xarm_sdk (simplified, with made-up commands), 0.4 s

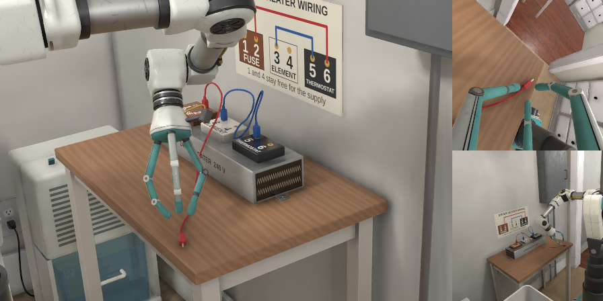R 373 -168 52, -30 -55 -78, -95 7 31, 36, tips 0 -24 199, 21 12 199, -21 12 199. Camera -251 -1286 719, 51 77 -40, 82 -57 -6
arm.set_servo_cartesian([372.8, -167.8, 52.1, 158.0, -33.0, -82.0])
arm.set_gripper_position(173)
arm.move_thumb(0.0, -24.3, 199.3)
arm.move_index(21.2, 11.8, 199.2)
arm.move_middle(-20.8, 12.4, 199.4)

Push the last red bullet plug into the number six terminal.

arm.set_servo_cartesian([362.9, -188.6, 24.3, 157.9, -32.9, -82.7])
arm.set_gripper_position(174)
arm.move_thumb(0.0, -23.6, 199.0)
arm.move_index(21.3, 11.8, 199.2)
arm.move_middle(-20.8, 12.5, 199.3)
